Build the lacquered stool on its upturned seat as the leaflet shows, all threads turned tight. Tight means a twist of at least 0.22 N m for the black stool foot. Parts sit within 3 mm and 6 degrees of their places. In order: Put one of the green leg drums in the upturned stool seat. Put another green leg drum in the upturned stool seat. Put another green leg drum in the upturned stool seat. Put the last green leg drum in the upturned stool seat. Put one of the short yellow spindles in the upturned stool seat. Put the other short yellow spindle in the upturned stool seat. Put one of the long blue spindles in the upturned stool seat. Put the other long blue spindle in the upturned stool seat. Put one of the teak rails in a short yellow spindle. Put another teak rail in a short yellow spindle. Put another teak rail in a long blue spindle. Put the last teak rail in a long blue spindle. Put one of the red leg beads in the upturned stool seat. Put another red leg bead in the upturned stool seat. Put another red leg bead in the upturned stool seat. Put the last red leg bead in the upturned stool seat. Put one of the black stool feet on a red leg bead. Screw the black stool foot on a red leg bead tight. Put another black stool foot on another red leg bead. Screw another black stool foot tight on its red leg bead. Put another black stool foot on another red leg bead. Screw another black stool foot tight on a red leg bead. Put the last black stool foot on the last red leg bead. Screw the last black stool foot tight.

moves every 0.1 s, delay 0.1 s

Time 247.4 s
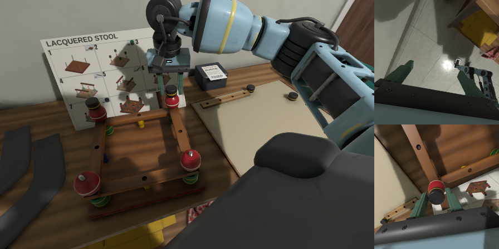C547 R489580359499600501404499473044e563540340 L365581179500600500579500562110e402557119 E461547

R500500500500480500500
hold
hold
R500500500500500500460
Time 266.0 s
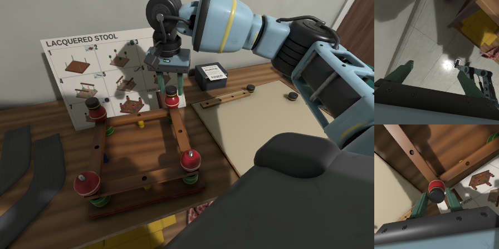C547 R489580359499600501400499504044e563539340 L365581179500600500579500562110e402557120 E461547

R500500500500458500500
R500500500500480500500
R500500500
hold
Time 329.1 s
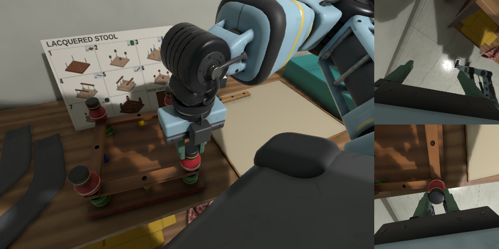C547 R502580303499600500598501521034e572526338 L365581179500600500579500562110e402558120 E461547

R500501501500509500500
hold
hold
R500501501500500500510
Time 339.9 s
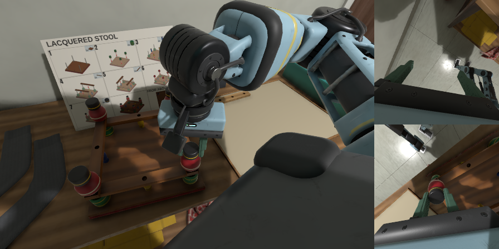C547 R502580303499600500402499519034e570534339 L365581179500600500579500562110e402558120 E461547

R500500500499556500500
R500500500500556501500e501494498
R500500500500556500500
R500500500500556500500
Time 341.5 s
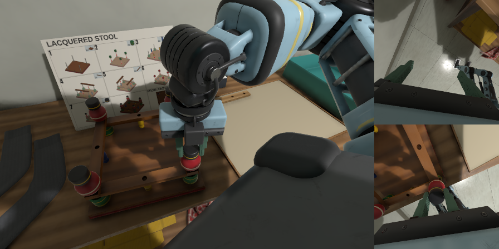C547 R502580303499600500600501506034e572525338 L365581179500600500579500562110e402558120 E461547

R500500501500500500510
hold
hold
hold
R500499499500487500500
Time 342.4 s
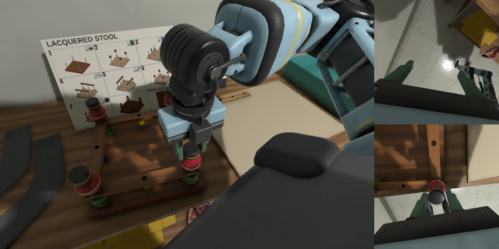C547 R502580303499600500583501556044e572528338 L365581179500600500579500562110e402558120 E461547

R500500500501444500500
R500500500500444500500e500504501
R500500500500445500500
R500500500500444500500
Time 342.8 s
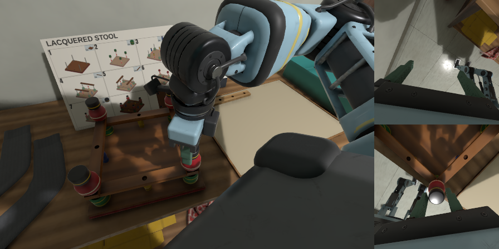C547 R502580303499600500514500599044e572529338 L365581179500600500579500562110e402558120 E461547

R500501500500444500500e499506501
R500500500500444500500
R500500500500444501500e501503500
R500500500500445500500
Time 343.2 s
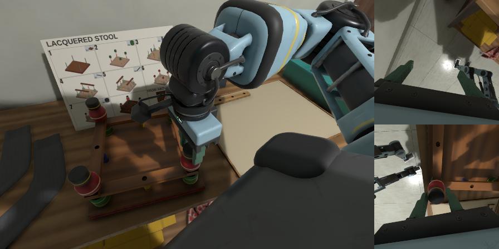C547 R502580303499600500436500577044e571532339 L365581179500600500579500562110e402558119 E461547

R500500500501444500500
R500500500501444500500e499504501
R500500500500445500500
R500500500500445500500
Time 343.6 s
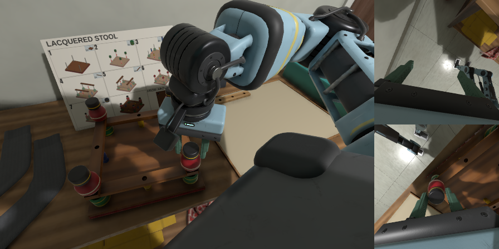C547 R502580303499600500400499504044e571534339 L365581179500600500579500562110e402558119 E461547

R500500500500444500500e498504500
R500500500500444500500
R499500500500445500500
R500501500501445500500e498502500
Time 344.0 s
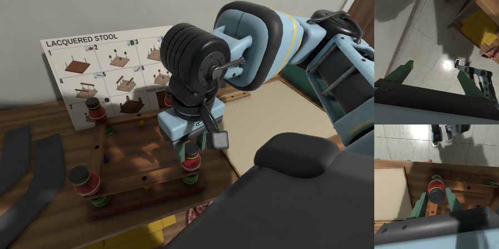C547 R502580303499600500430499429044e570536339 L365581179500600500579500562110e402558120 E461547

R500500500501445500500
R500500500500458500500
R500500500500479500500
hold
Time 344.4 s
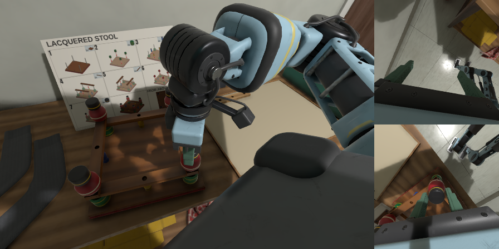C547 R502580303499600500487500401044e570537339 L365581179500600500579500562110e402558120 E461547

hold
R500500500500501500460
R500500500500500500460
R500500500500500500461
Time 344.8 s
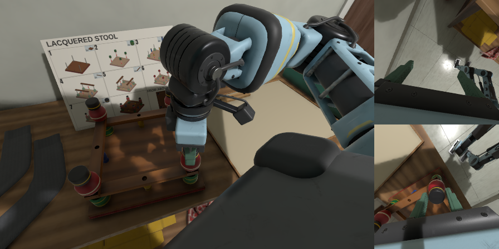C547 R502580303499600500492500400036e570537339 L365581179500600500579500562110e402558120 E461547

hold
R500500501500513500500
R500500501500534500500
R500500501500550500500e503494500
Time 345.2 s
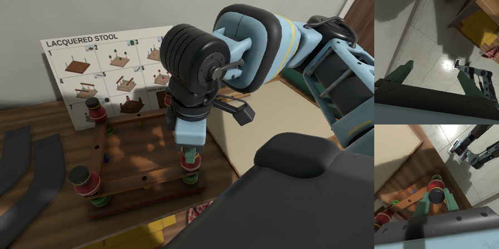C547 R502580303499600500478500402035e570537340 L365581179500600500579500562110e402558120 E461547

R500500500499555500500
R500500500499555500500
R500500500499556500500e501493499
R500500500499556500500
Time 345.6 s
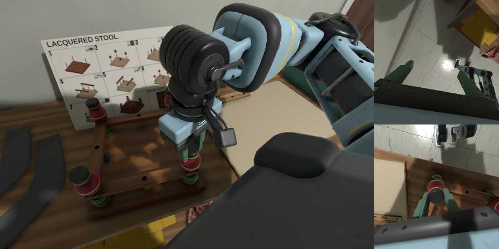C547 R502580303499600500414500448035e570535339 L365581179500600500579500562110e402558120 E461547

R500500500500556500500
R500500500500556500500
R500500500500556500500e502495500
R500500500500556500500
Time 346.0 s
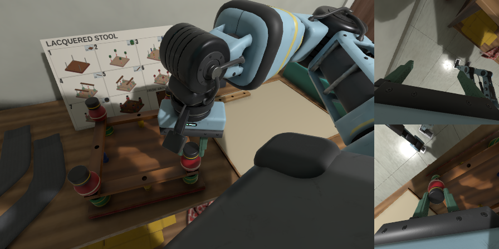C547 R502580303499600500404499529035e571533339 L365581179500600500579500562110e402557119 E461547

R500500500500556500500e503492499
R499500500500555500500
R499500500500556500500
R499500500499556500500
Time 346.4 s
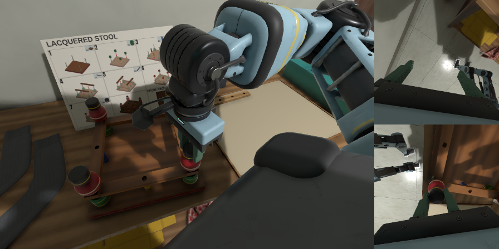C547 R502580303499600500448499585035e571531339 L365581179500600500579500562110e402558120 E461547

R499500500499555500500e502494499
R499500500500555500500
R499500500500556500500
R499499501500556500500e502493499
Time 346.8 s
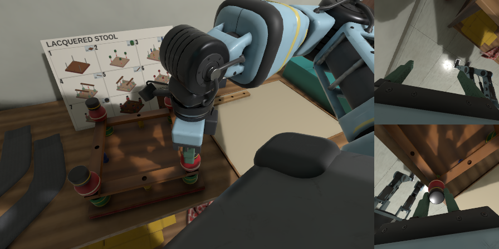C547 R502581303499600500538500592035e571529338 L365581179500600500579500562110e402558120 E461547

R499499501500556500500
R499499501500555500500
R499499501500555500500
R499499501500542500500e502493499
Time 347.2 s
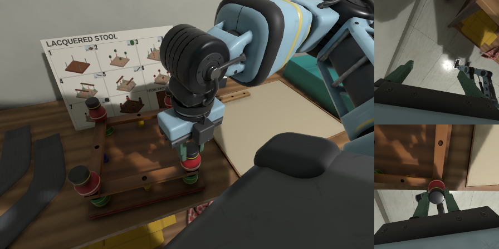C547 R502580303499600500590501543035e572527338 L365581179500600500579500562110e402558120 E461547

R500499501500521500500
hold
hold
R500499501500500500510
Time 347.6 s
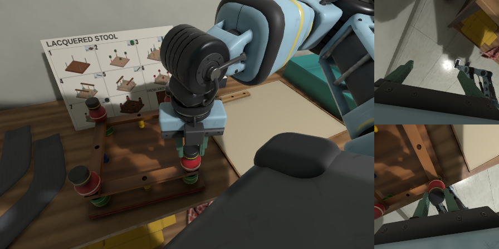C547 R502580303499600500600501506035e572525338 L365581179500600500579500562110e402558120 E461547

R500499501500500500509
hold
hold
R500500500500496500500
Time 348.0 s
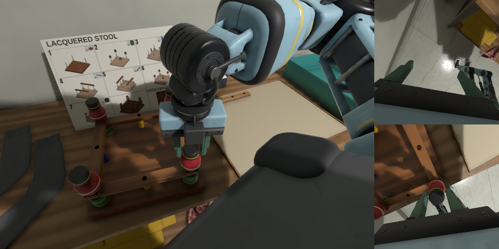C547 R502580303499600500600501506044e572525337 L365581179500600500579500562110e402558119 E461547

R500500500500477501500
R500500500500456501500
R500501500501446500500
R499501500501444500500e498502501
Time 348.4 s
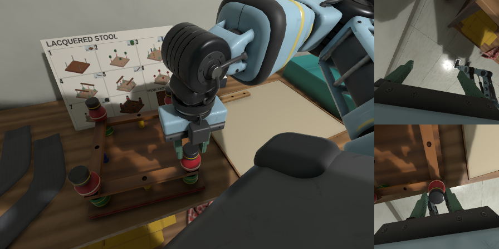C547 R502580303499600500588501548044e572528338 L365581179500600500579500562110e402558120 E461547

R500500500500444500500
R500499500500444500500
R500500500500444500500
R500500500500445500500e499505501
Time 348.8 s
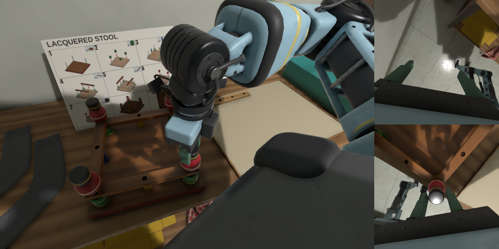C547 R502580304499600500534500594044e572529338 L365581179500600500579500562110e402558120 E461547

R500500500501444500500
R500500500501444501500e500503500
R500500500500445500500
R500500500500444500500
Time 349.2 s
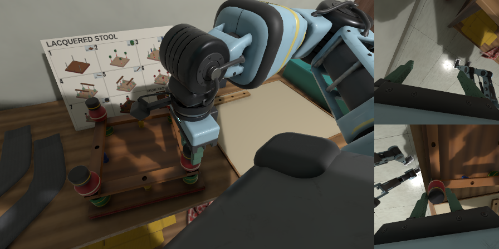C547 R502580303499600500444499583044e571531339 L365581179500600500579500562110e402558120 E461547

R500500500500444500500e500504501
R500500500500445500500
R500500500500445500500
R500501500500444500500e498504500
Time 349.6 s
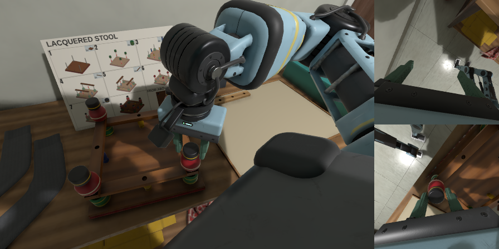C547 R502580303499600500403499525044e571533339 L365581179500600500579500562110e402558120 E461547

R500500500501444500500
R500500500501445500500
R500500500500444500500e500506501
R500500500500444500500
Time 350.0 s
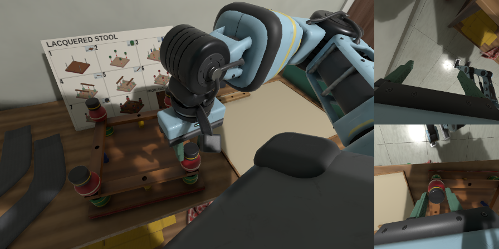C547 R502580303499600500423499436044e570536339 L365581179500600500579500562110e402558120 E461547

R500500500500445500500e499502500
R500500500500449500500
R500500500500468500500
hold
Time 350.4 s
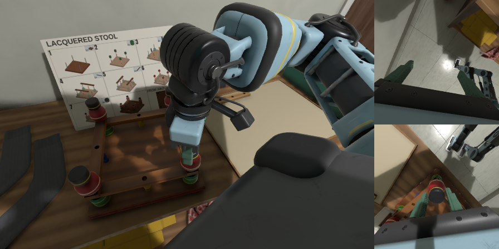C547 R502580303499600500488499401044e570537339 L365581179500600500579500562110e402558120 E461547

hold
R500500500500500500460
R500500500500500500460
R500500500500500500460
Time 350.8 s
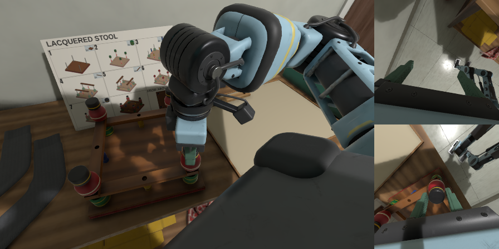C547 R502580303499600500492500400043e570537339 L365581179500600500579500562110e402558120 E461547

R500500501501500500490
R500500501501504500490
R500500501500523500490
R500500501500544500500e500495499
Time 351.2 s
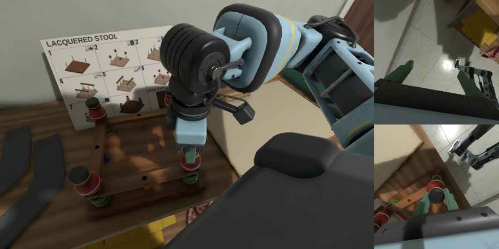C547 R502580303499600500491500400035e570537339 L365581179500600500579500562110e402558120 E461547

R500500500500554500500
R500500500500556500500
R500500500499555500500e501494499
R500500500499556500500
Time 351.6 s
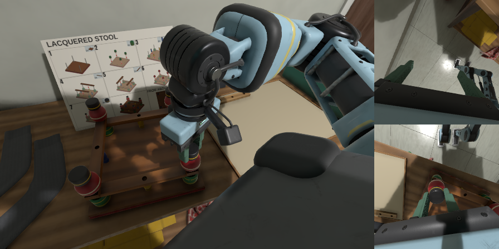C547 R502580303499600500420499440035e570535339 L365581179500600500579500562110e402558119 E461547

R500500500500556500500
R500500500500556500500e502495500
R500500500500555500500
R500500500500556500500
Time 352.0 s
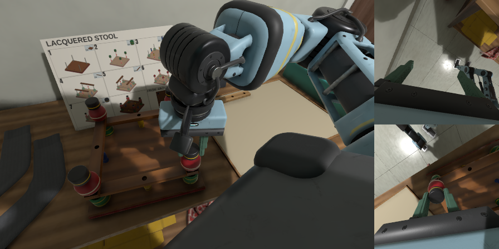C547 R502580303499600500402499519035e571533339 L365581179500600500579500562110e402558120 E461547

R500500500499556500500e503494498
R499500500499555500500
R499500500500556500500
R499500500500556500500e500494499
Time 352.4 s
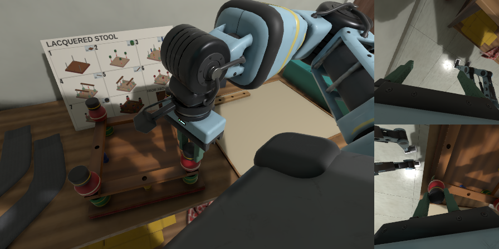C547 R502580303499600500448499585035e571531339 L365581179500600500579500562110e402558120 E461547

R499500500500556500500
R499500500499555500500
R499500500499555500500e502493499
R499500500499556500500
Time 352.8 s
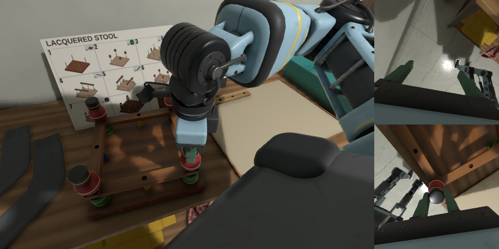C547 R502580303499600500528500596035e572528338 L365581179500600500579500562110e402557120 E461547

R499500500499556500500
R499499501499555500500
R499499501500555500500e501494499
R499499501500552500500
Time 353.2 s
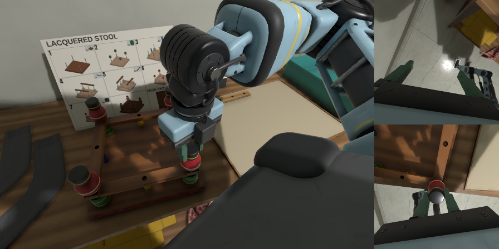C547 R502580303499600500585501553035e572527338 L365581179500600500579500562110e402558120 E461547

R500499501500532500500
hold
hold
R500499501500500500500
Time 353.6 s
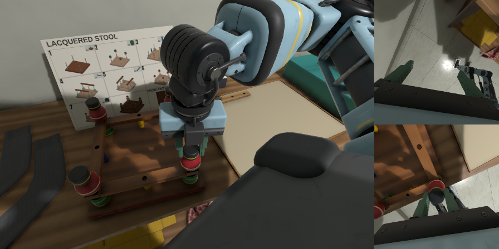C547 R502580303499600500600501506035e572526338 L365581179500600500579500562110e402558120 E461547

R500499501500500500510
R500499501500500500509
hold
hold
